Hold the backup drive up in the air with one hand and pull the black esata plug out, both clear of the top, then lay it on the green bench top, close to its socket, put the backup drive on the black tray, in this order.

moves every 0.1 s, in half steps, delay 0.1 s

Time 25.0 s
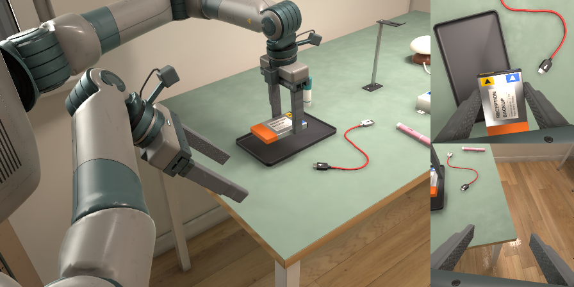C533 R496607384567572516523500403100e462575291 L532631464505600502548499412074e465559520

L500548561499490506500
L498548531
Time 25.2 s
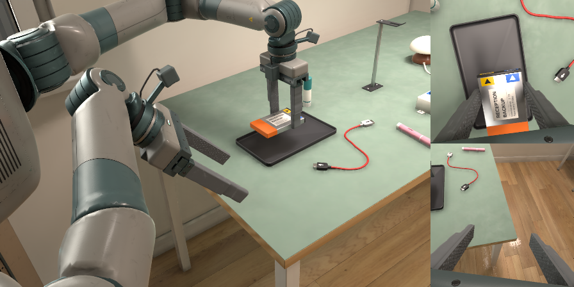C533 R496607384567572516523500403100e462575291 L532633471503600501552499414074e461561523

L498534511
L498518500
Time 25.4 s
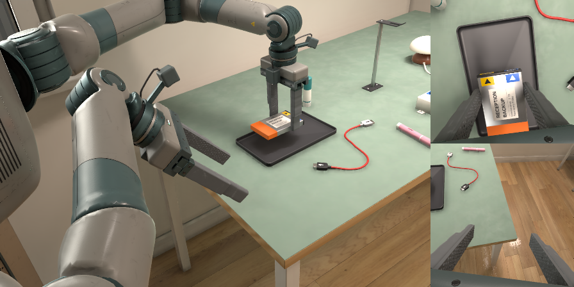C533 R496607384567572516523500403100e462575291 L532638476501600501554500416074e460562523

hold
hold
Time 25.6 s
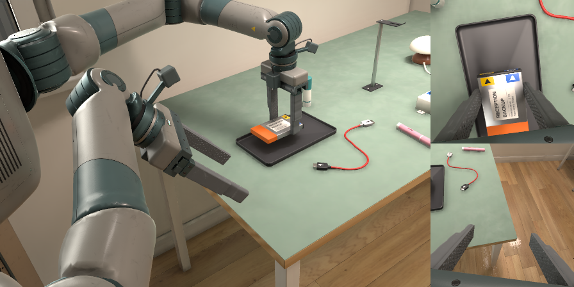C533 R496607384567572516523500403100e462575291 L532642477501600501554500416074e460562523

hold
hold
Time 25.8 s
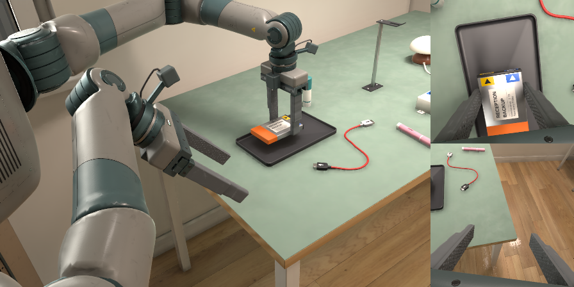C533 R496607384567572516523500403100e462575291 L532642477501600501554500416074e461562523

hold
L497494496
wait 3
L500506498
L504516497e509498492
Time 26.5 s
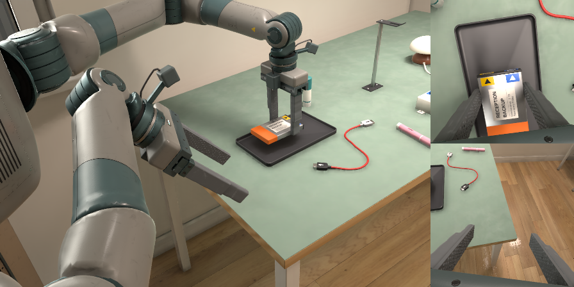C533 R496607384567572516523500403100e462575291 L532642477501600501554500416074e461562523

L503524495e512498491
L503524495e511500496
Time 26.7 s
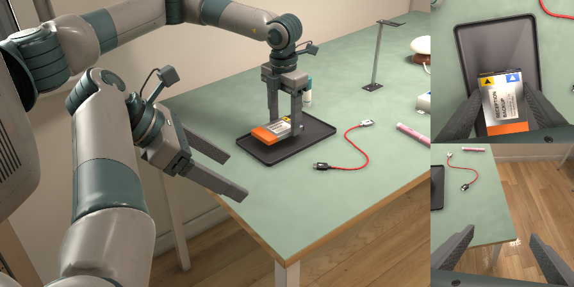C533 R496607384567572516523500403100e462574291 L532643477501600501554500416074e461563523

L500522498500500498500e507504496
L498518500e506506499
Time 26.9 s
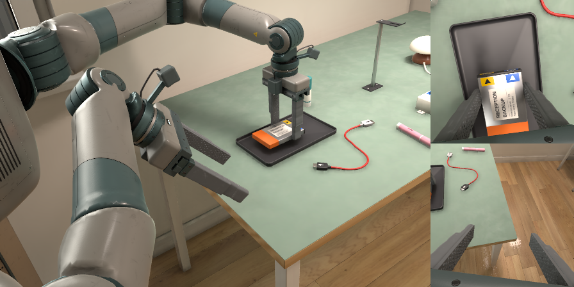C533 R496607384567572516523500403100e462574291 L533646476501600501554500416074e462562522

L498512500e506504499
L498504498500500500515e506502499
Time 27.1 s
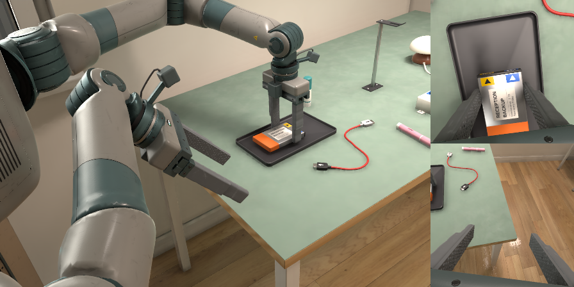C533 R496607384567572516523500403100e462574291 L533648476502600501554500416074e462563522

L498500498e506500499
Le505500497
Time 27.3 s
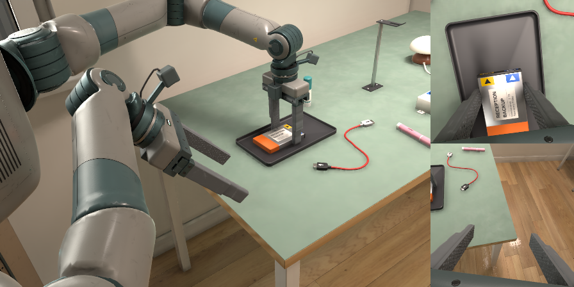C533 R496607384567572516523500403100e462574291 L533649477502600501554500416079e462563522

hold
hold
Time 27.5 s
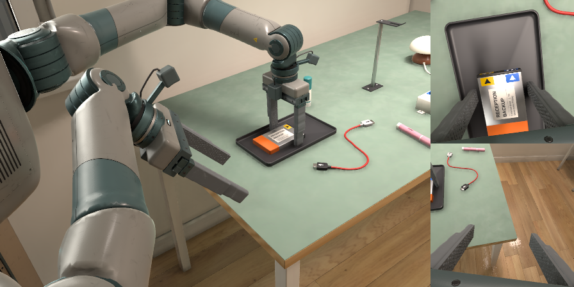C533 R496607384567572516523500403100e462575291 L533649476502600501554500416089e462563522

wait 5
L498482500
L496460499
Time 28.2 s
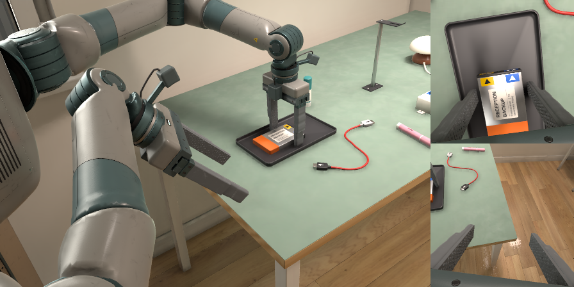C533 R496607384567572516523500403100e462575291 L533649476501600501554500416089e462563522

L493430497
L485408495
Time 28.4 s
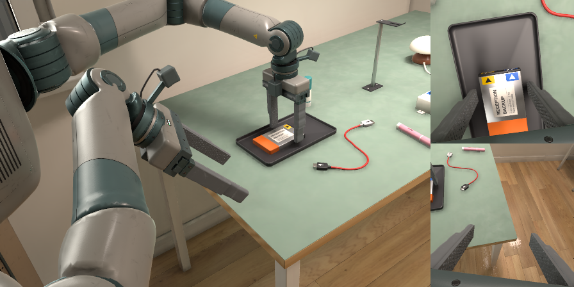C533 R496607384567572516523500403100e462575291 L533645476502600501554500416089e462563522

L465396489
L443396481
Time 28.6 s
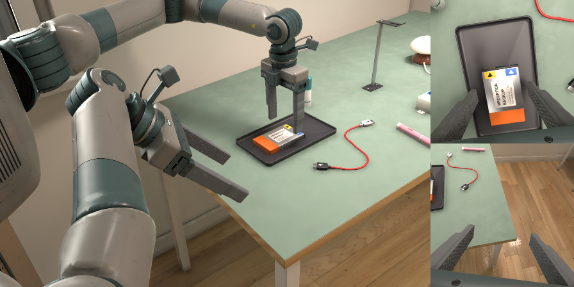C533 R496607384567572516523500403100e462575291 L532637476502600501554500416089e461561523

L430406478
L428416478
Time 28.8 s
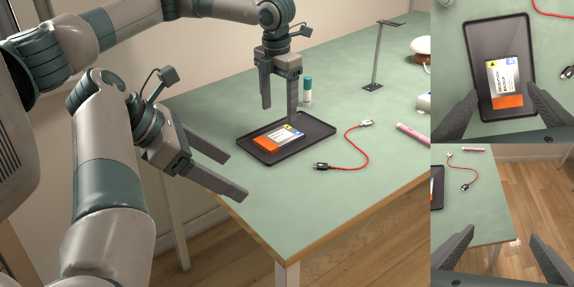C533 R496607384567572516523500403100e462575291 L527628474502600501554499416089e458561525

L439436480
L454454485
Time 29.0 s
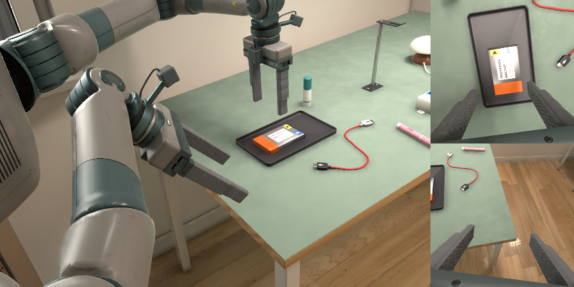C533 R496607384567572516523500403100e462575291 L521621473503600501554499416089e455560526

L474474491
hold
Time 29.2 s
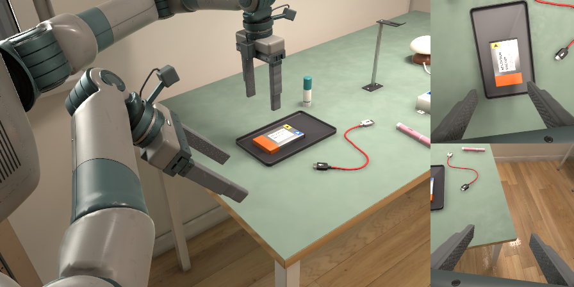C533 R496607384567572516523500403100e462575291 L517617471502600501554500416089e453560527

L493494497
hold
